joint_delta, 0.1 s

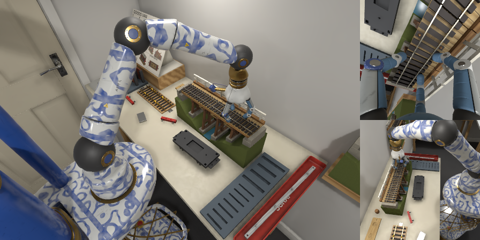R joints -10 41 -49 90 35 62 -36, 537 -191 188, 4 -1 -100, 98 -19 5, 59, tips 0 -39 146, 31 20 146, -31 20 146. Torso joints 573. Base. Camera -23 -452 778, 49 51 -71, 64 -76 -10

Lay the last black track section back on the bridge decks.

R499498499499498502501517t500493500i509504501m491504501 B500500500
